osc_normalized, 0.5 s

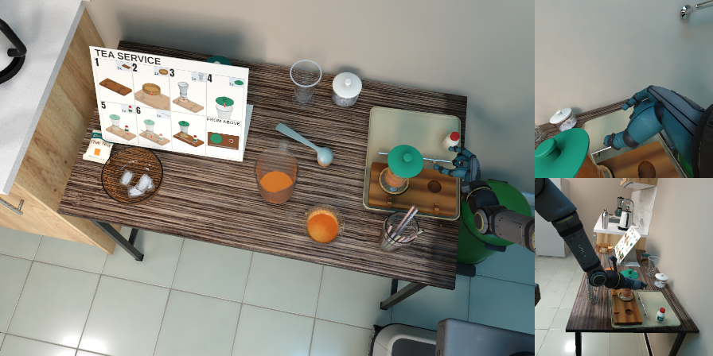R 570 222 174, 43 74 -51, 87 -50 0, 35, tips 13 7 105, 13 73 105, 6 37 62. Base. Camera -28 551 1363, 36 8 -93, 20 -98 -1

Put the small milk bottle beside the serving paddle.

[0.364, -0.318, -0.390, -0.032, 0.040, -0.358, 0.12, 0.000, 0.000, 0.000, 0.000, 0.000, 0.000, 0.000, 0.000, 0.000, 0.000, 0.000, 0.000]
